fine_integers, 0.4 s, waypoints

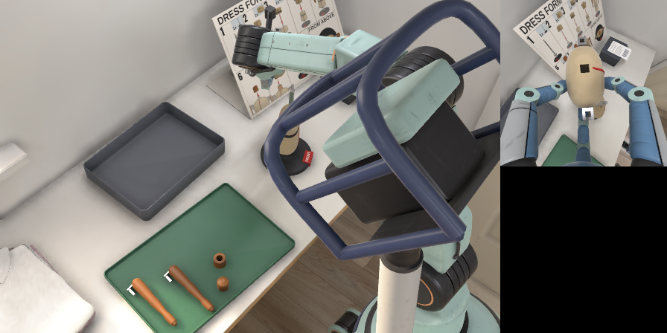R 504 -171 318, 33 -61 -72, -94 -14 -31, 52, tips 0 -33 147, 35 19 148, -26 14 146. Base. Camera -140 618 1218, 41 -46 -78, -74 -68 1
50367,-17076,31847,19539,-18910,10454,5185,0,-3273,14679,3481,1903,14798,-2572,1418,14596,0,0,0

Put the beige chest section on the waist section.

44988,-16624,31609,18496,-20430,10236,3683,0,-2490,14513,2671,858,14539,-2474,1339,14560,-8,-25,1
